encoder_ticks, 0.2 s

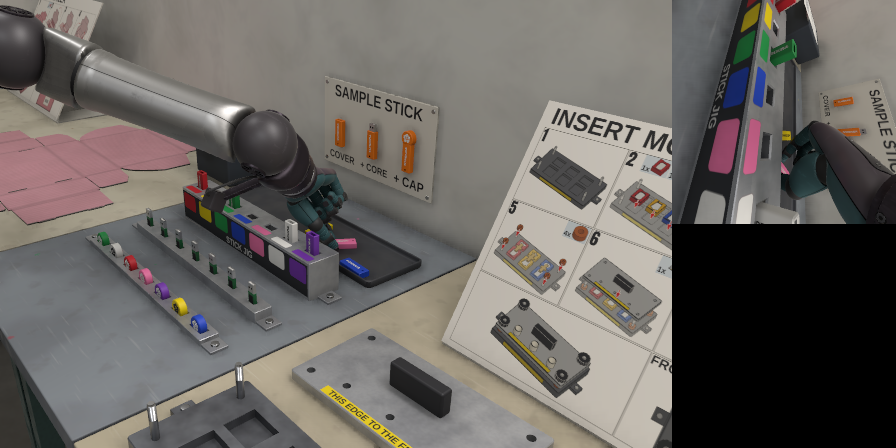R joints -30 99 -76 83 -34 -71 43, 693 -55 19, 42 -27 -87, 54 84 1, 5, tips 15 32 124, 15 60 126, 7 44 70, -10 40 62, -21 39 56. Torso joints 737. Base. Camera 145 -735 447, 58 70 -42, 78 -63 1
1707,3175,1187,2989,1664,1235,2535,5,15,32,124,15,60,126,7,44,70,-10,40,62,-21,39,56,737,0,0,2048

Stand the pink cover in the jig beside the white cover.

1706,3168,1182,2995,1652,1231,2539,0,15,39,122,16,52,124,7,44,67,-10,41,60,-21,40,54,737,0,0,2048
